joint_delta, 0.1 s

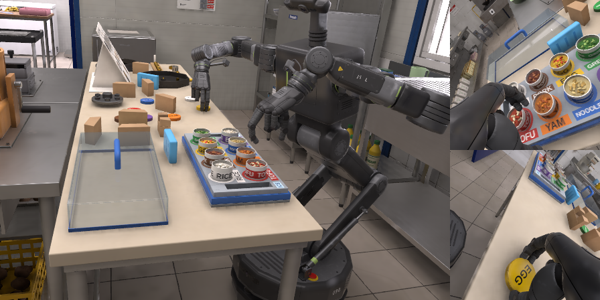R joints 100 109 -93 133 112 -59 -43, 298 -338 15, 0 0 -100, 50 86 0, 50, tips 15 13 124, 24 78 125, 6 78 125, -9 40 63, -21 40 56. L joints 99 69 -72 119 76 -76 38, 494 270 118, 1 0 -100, -98 22 -1, 66, tips 15 -6 124, 24 -87 125, 6 -87 126, -10 -40 63, -21 -39 57. Torso joints 174. Base. Camera 1167 975 457, -56 -74 -37, -81 58 8

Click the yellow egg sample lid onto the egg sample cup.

R512500537500520465518485t503540488i498478495m500479493r499500498l500500498 L489545510480529515436501t500500500i500500500m500500500r500500502l500500503 B500500500
